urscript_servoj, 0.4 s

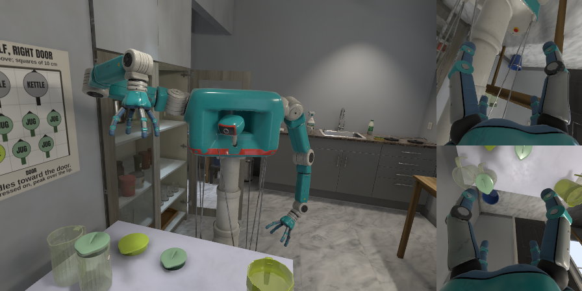R joints 71 89 -47 119 102 -98 17, 387 -373 1326, 14 -4 -99, 84 53 10, 126, tips 0 -70 123, 70 0 123, 0 70 123, -69 0 123. L joints -19 31 -48 46 -31 40 -10, 22 281 685, 24 -68 -69, 18 73 -66, 126, tips 0 73 123, 73 0 123, 0 -73 123, -73 0 123. Torso joints 670. Base. Camera 1143 -203 1476, -96 12 -24, 11 99 4
servoj([1.2454, 1.5581, -0.8233, 2.0734, 1.7737, -1.7142, 0.2889]) # right
rq_move(1) # right
set_thumb([0.000, -0.070, 0.123]) # right
set_index([0.070, 0.000, 0.123]) # right
set_middle([0.000, 0.070, 0.123]) # right
set_ring([-0.069, 0.000, 0.123]) # right
servoj([-0.3285, 0.5433, -0.8378, 0.7980, -0.5400, 0.6982, -0.1759]) # left
rq_move(0) # left
set_thumb([0.000, 0.073, 0.123]) # left
set_index([0.073, 0.000, 0.123]) # left
set_middle([0.000, -0.073, 0.123]) # left
set_ring([-0.073, 0.000, 0.123]) # left
set_torso([0.670])
set_base([0.000, 0.000, 0.0000])

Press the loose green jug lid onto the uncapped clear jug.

servoj([1.1838, 1.5176, -0.8589, 2.1037, 1.7100, -1.6530, 0.3525]) # right
rq_move(0) # right
set_index([0.069, 0.000, 0.123]) # right
set_middle([0.000, 0.069, 0.123]) # right
servoj([-0.3274, 0.5442, -0.8390, 0.7989, -0.5403, 0.6973, -0.1732]) # left
set_base([-0.003, 0.000, 0.0019])
